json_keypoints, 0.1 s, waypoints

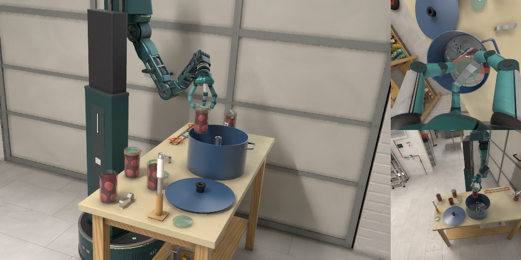R 52 -504 305, -25 -29 -92, 58 72 -38, 56, tips 0 -11 143, 42 24 152, -43 25 152. Base. Camera -1260 -1636 793, 70 63 -33, 68 -73 7
{"arm": {"points": [81.4, -469.3, 416.3, 29.6, -531.5, 319.9, 74.1, -476.7, 290.8], "thumb": [0.0, -10.7, 142.8], "index": [42.0, 24.3, 151.8], "middle": [-43.5, 25.1, 151.7]}, "base": [0.0, 0.0, 0.000]}

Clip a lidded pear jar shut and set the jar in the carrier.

{"arm": {"points": [125.0, -475.3, 362.1, 89.5, -539.6, 262.3, 117.3, -489.5, 239.2], "thumb": [0.0, -10.8, 141.8], "index": [0.8, 0.3, 134.1], "middle": [-1.3, 0.6, 134.3]}, "base": [0.9, 0.0, 0.000]}
